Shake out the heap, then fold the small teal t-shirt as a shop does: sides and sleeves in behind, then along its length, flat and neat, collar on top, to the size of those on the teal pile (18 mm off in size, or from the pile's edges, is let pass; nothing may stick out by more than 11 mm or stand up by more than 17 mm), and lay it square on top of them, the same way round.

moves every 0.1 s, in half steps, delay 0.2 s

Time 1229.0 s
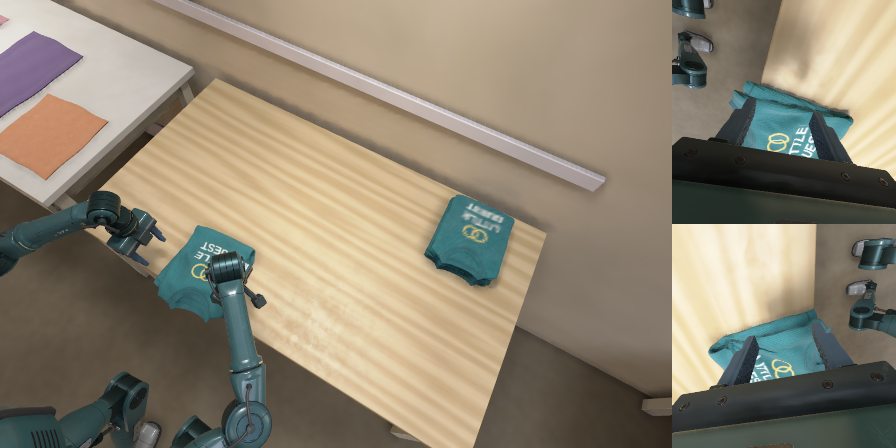C562 R448743323488599505461500408066e470706250 L388743353512599495538500592066e313707332

R508560496499500496500 L490560505502500505500
R510556497499500496500 L492556506
R505536498499500497500 L495534502501500503500
hold
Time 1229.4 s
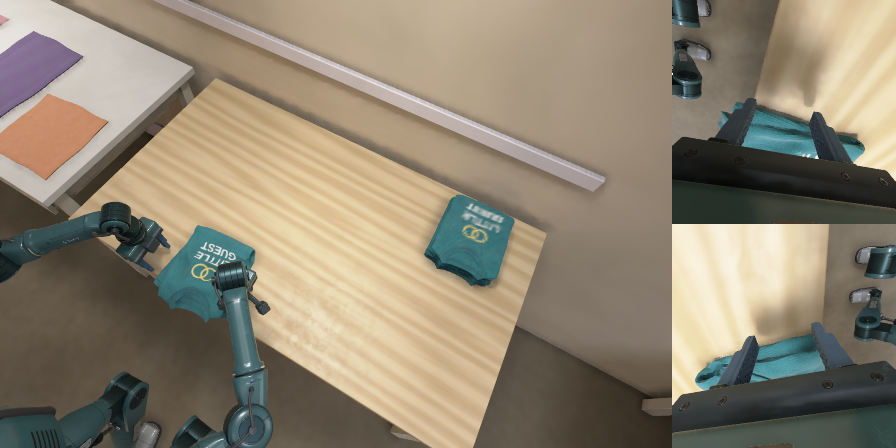C562 R450755323492600504462500408066e470711248 L387755354508600496538500592066e312712331

R500500500
hold
L502502501
R497504501 L503504499
R494508504 L505508498
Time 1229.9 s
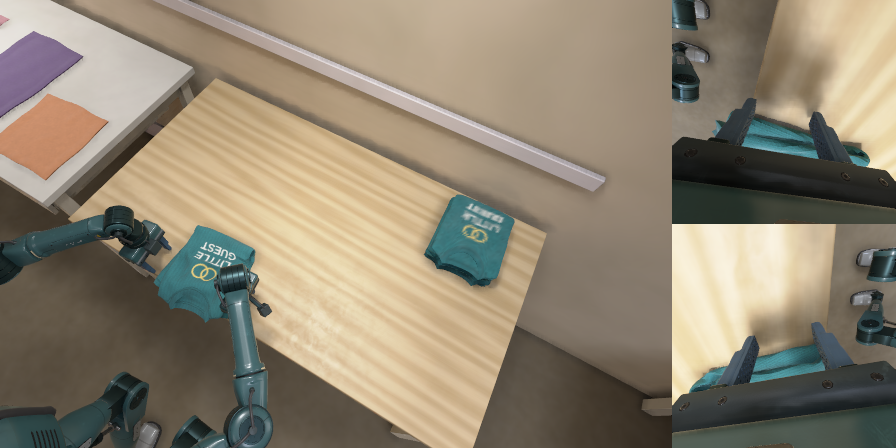C562 R450757322492600503462500408066e470712248 L386757354508600496538500592066e312713331

R492512504 L506510496
R492510504 L506510496
R490506505 L508506496
R489502507 L510502497
